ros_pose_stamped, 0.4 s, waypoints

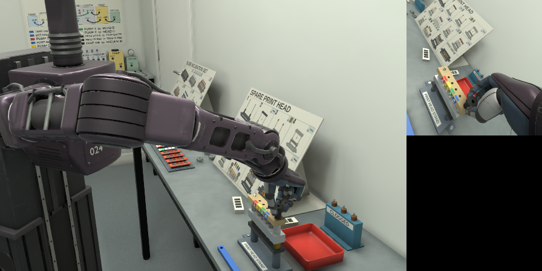R 497 66 154, -5 4 -100, 37 93 2, 13, tips 10 25 104, 22 50 105, 3 51 105, -8 35 48, -18 35 43. Base. Camera 676 -637 559, -42 85 -33, 90 43 -3
pose: {position: {x: 0.4967, y: 0.0661, z: 0.1544}, orientation: {x: -0.190, y: -0.981, z: -0.017, w: 0.028}}
gripper: {position: 0.0129}
thumb: {thumb_x: 0.0103, thumb_y: 0.0252, thumb_z: 0.1038}
index: {index_x: 0.0221, index_y: 0.0502, index_z: 0.1047}
middle: {middle_x: 0.0034, middle_y: 0.0512, middle_z: 0.1048}
ring: {ring_x: -0.0082, ring_y: 0.0348, ring_z: 0.0476}
little: {little_x: -0.0184, little_y: 0.0347, little_z: 0.0430}
base: {forward: 0.0000, left: 0.0000, turn_left: 0.000}

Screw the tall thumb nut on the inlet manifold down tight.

pose: {position: {x: 0.4966, y: 0.0672, z: 0.1547}, orientation: {x: -0.300, y: -0.953, z: -0.020, w: 0.031}}
gripper: {position: 0.0001}
thumb: {thumb_x: 0.0178, thumb_y: 0.0532, thumb_z: 0.0917}
index: {index_x: 0.0175, index_y: 0.0372, index_z: 0.0997}
middle: {middle_x: 0.0043, middle_y: 0.0373, middle_z: 0.0987}
ring: {ring_x: -0.0082, ring_y: 0.0361, ring_z: 0.0462}
little: {little_x: -0.0179, little_y: 0.0339, little_z: 0.0435}
